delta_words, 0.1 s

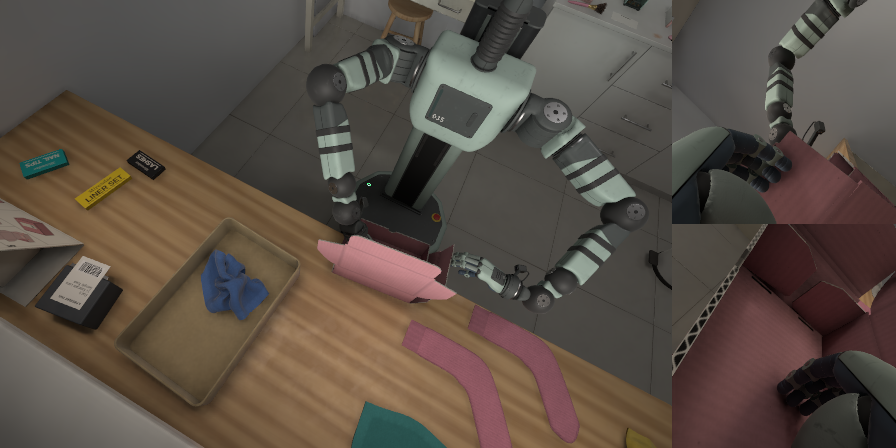R 190 909 352, 0 100 0, 75 0 -66, 60, tips 13 3 104, 17 76 105, 3 75 105, -11 76 102. L 424 818 307, -66 67 33, 59 74 -31, 58, tips 13 -4 104, 18 -74 105, 3 -75 105, -10 -75 102. Base. Camera 1664, 10 89 45, 99 -11 0

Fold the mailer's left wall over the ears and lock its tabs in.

R left 2 down 9 away 1 tipaway 1 tipleft 1 open 6t500500500i500500500m497512502r500500500 L left 24 up 6 away 4 tipnear 1 cw 2 tipright 2 open 1i500500500m500499500r500500500 B500500500
